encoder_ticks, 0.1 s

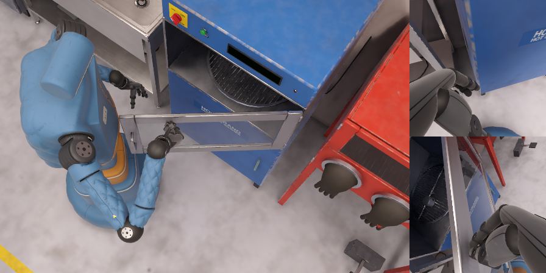R joints 53 60 -35 136 88 -77 122, 375 -137 1188, -14 89 -44, 67 -24 -70, 0, tips 16 41 123, 24 52 125, 6 50 124, -13 52 121. L joints -31 20 -14 108 -1 -48 88, 241 230 699, 8 -54 -84, -59 -70 40, 93, tips 17 8 123, 29 -101 125, 6 -102 124, -18 -102 121. Torso joints 450. Camera 348 -823 2779, 9 36 -93, 99 -15 4
2656,2734,1650,3597,3049,1171,3437,0,16,41,123,24,52,125,6,50,124,-13,52,121,1698,2280,1890,3274,2033,1506,3045,93,17,8,123,29,-101,125,6,-102,124,-18,-102,121,450

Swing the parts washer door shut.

2675,2686,1624,3603,3005,1162,3485,0,17,44,122,24,49,124,6,50,124,-13,52,121,1698,2280,1890,3275,2033,1506,3045,93,17,8,124,28,-102,124,6,-103,124,-18,-102,121,450
